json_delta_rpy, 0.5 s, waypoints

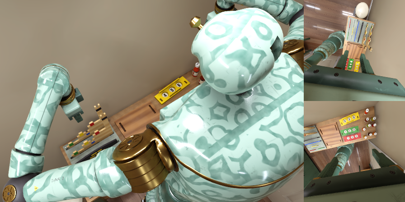R 347 -330 1431, 0 1 -100, -1 -100 -1, 104. L 342 311 1429, 1 0 -100, 100 -1 1, 36. Base. Camera -114 298 2168, 41 -27 -87, -56 -83 -1

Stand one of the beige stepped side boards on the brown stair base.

{"right": {"position": {"x": 1.0, "y": -0.2, "z": -126.3}}, "left": {"position": {"x": -0.3, "y": 0.1, "z": -126.7}, "rotation": {"roll": 0.0, "pitch": 0.0, "yaw": 0.2}}, "base": {"forward": -0.1, "left": -0.2, "turn_left": 0.0}}
